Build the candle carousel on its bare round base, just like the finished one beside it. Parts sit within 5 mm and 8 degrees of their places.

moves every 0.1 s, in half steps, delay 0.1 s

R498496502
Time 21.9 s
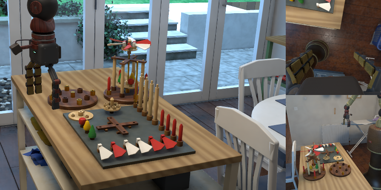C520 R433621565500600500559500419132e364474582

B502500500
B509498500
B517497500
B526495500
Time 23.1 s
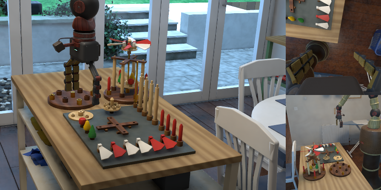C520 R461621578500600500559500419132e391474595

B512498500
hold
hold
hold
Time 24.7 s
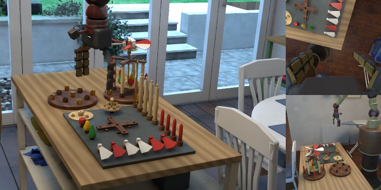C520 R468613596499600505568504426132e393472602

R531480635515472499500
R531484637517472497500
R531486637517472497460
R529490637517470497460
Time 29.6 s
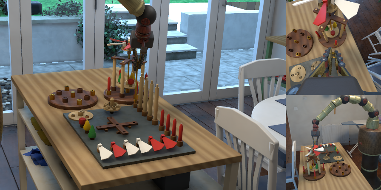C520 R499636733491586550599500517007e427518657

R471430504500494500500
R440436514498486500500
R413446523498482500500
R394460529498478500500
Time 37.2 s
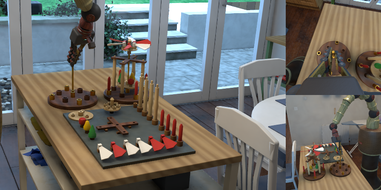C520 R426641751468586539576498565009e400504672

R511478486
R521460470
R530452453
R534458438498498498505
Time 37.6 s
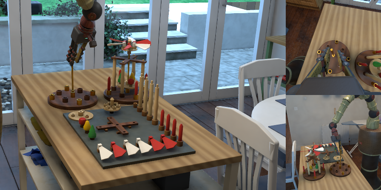C520 R429638749468586539576498565024e400501669

R535482420496492497500
R532510405495488495500
R526536397493486496500
R521548398493486494500
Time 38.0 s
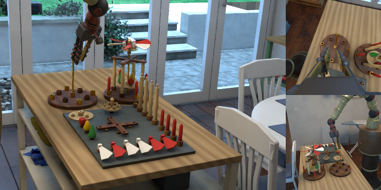C520 R436634734468587537573498568026e402497661

R519558402493484494500
R516566405493484494500
R514572413493486494500
R511578420493488494500
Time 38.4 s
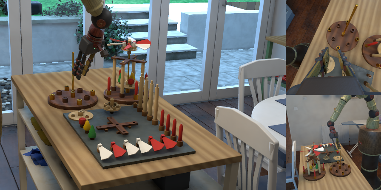C520 R441646714468590530565498576029e408502656

R508584432495488497500
R506584444495490497500
R503574464496494497500
R502556482
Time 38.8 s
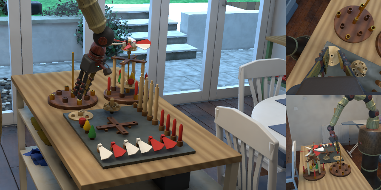C520 R443663701467591524559500581029e416512654

R497528493
R496508497
hold
hold
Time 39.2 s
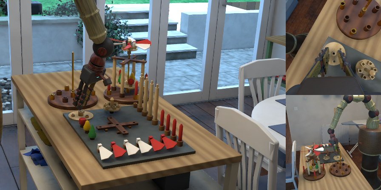C520 R443671699468592523558500581029e418517655

hold
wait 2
R498498500
hold
hold
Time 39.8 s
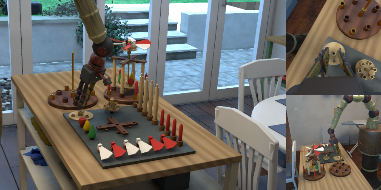C520 R443671699468592523558500581029e418517655

R500496498
hold
hold
R498512498500498500500
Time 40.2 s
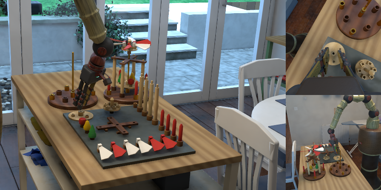C520 R443671699468592523558500581029e418517655

R500528498
R500538498500498500500
R500532498500498500487
R498518498
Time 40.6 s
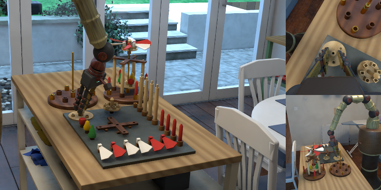C520 R444677699468592522557500582029e420521656

R498506498
hold
Re515498507
Re515498507
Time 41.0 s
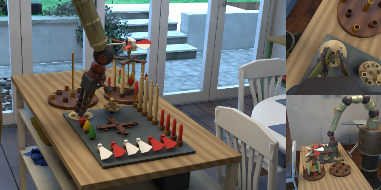C520 R444679699468592522557500582020e421524657

hold
R500496500500500498495
R498492498
R498472498
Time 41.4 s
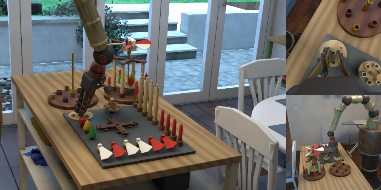C520 R444679699468592522557500582020e422523657

R498446498
R498416500
R496398501500500502500
R496388511
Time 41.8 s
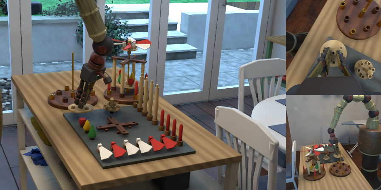C520 R444667699469592522557499582020e419515655

R493388523
R488392536
R486396548
R482402557
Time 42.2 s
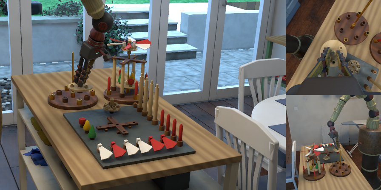C520 R442645704469592522557500582020e410500653

R480406565
R477412571
R476418577
R475428583
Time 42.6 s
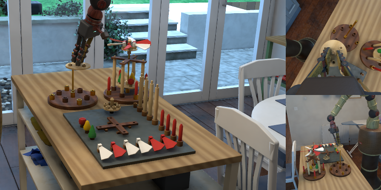C520 R438627718468592522557500582020e401491656

R473434588
R472446592
R472456594
R471480590
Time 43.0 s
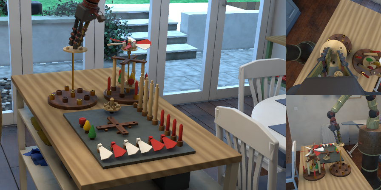C520 R432615737468592521557501582020e394487662

R475498583504500501500
R483524554
R493534525
R498526502
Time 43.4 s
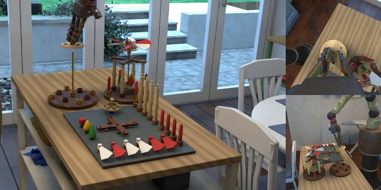C520 R427617752468592522556500583020e393491670

hold
hold
hold
R498498498
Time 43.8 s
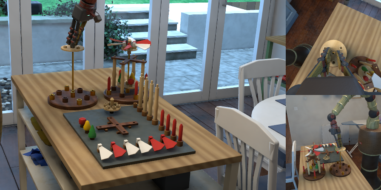C520 R427619752468592523557500582020e394493671

hold
R500498498
R501504496
R502510492
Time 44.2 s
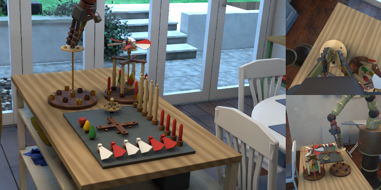C520 R427620752468592522557500582020e394494671

R502514492
R501512496
R500510498
R498512498
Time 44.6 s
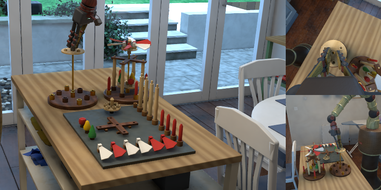C520 R428623752468592523557500582020e395495672

R499518496
R499526496
R499538496
R499552496
